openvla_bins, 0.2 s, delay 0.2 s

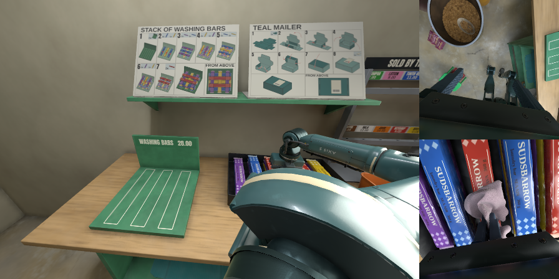R 304 168 608, 2 83 55, 99 6 -12, 4. L -454 153 16, 0 90 44, 57 -36 74, 110. Base. Head -55 26. Camera 505, 0 -90 -44

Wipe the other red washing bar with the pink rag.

135 113 159 136 128 127 0 128 128 128 128 128 128 255 128 128 128 128 128
